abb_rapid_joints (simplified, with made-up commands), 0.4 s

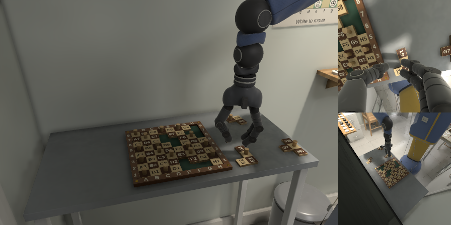R joints 115 48 -127 133 -65 0 -61, 561 -255 71, 1 2 -100, -64 -77 -2, 28, tips 0 -26 177, 15 25 178, -15 25 178. Torso joints 627. Camera 96 300 514, 75 -49 -45, -56 -83 -2
MoveAbsJ [115.3,47.9,-126.7,132.5,-65.3,0.2,-60.7], v10, fine, tool0;
g_MoveTo 28.0;
Set_thumb [0.0,-25.7,176.7];
Set_index [15.2,24.9,178.3];
Set_middle [-15.2,24.7,178.5];
Set_torso [627.3];

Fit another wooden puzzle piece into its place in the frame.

MoveAbsJ [113.4,51.2,-125.6,134.1,-67.8,-1.4,-53.8], v80, fine, tool0;
g_MoveTo 27.9;
Set_thumb [0.0,-25.8,176.6];
Set_index [15.2,25.0,178.2];
Set_middle [-15.2,24.8,178.4];
